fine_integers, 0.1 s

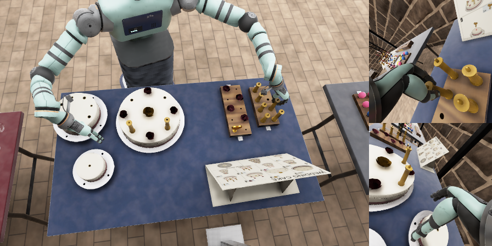R 550 -362 195, -7 11 -99, 81 59 1, 81, tips 13 -10 103, 18 89 104, 3 90 105. L 662 507 108, 0 0 -100, -70 -71 0, 12, tips 13 -25 104, 17 -50 105, 4 -51 105. Base. Camera 991 -172 1117, -35 19 -92, 37 93 5
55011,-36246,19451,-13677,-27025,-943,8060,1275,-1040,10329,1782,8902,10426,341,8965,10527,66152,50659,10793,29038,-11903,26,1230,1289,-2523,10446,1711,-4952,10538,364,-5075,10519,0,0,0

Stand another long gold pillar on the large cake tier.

55009,-36257,19446,-13679,-27025,-946,8060,1258,-1031,10331,1785,8896,10429,337,8961,10529,66147,50660,11359,29029,-11897,27,0,1404,-4159,9907,1658,-3809,10122,405,-4400,10231,-12,-1,3
